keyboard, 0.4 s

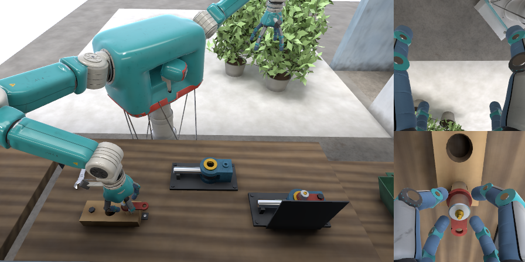R -213 630 317, 0 100 1, 71 -1 71, 42, tips 0 -27 123, 28 0 123, 0 28 123, -28 0 123. L 301 378 921, 0 100 0, -72 0 -70, 126, tips 0 73 123, 73 0 123, 0 -73 123, -73 0 123. Base. Camera 727, 1 70 71, 100 -1 0

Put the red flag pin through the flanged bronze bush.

R> f2 x14 thumb 0 6 0 index -5 0 0 middle 0 -5 0 ring 5 0 0
